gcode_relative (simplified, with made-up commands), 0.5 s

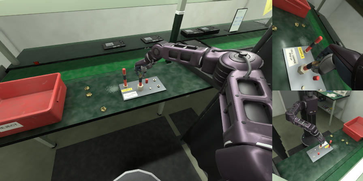R 610 -118 884, 0 -1 -100, 72 70 0, 11, tips 12 22 104, 13 57 106, 5 36 60, -8 33 55, -18 32 49. Camera 123 -22 1275, 68 -10 -72, -15 -99 -1

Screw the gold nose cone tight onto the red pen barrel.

G91 G1 X-1.2 Y0.4 Z-0.9 A0.1 B0.2 C27.9 S2.9
M100 (thumb) 0.2 1.7 -1.0
M100 (index) 0.0 -0.5 -0.7
M100 (middle) 0.1 -1.2 -0.3
